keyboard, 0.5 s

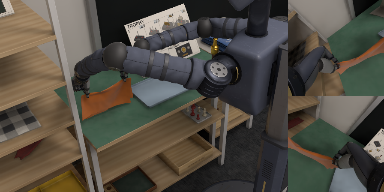R -157 982 1496, -13 98 -11, -57 2 82, 0, tips 15 40 125, 17 53 126, 7 45 63, -10 43 56, -22 42 51. L -323 981 1381, 8 100 4, 57 -1 -82, 0, tips 15 -39 125, 17 -52 126, 7 -45 63, -10 -43 56, -22 -42 51. Base. Camera 1918, -4 59 81, 100 6 0

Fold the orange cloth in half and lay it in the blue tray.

R> r41 L> a1 r40
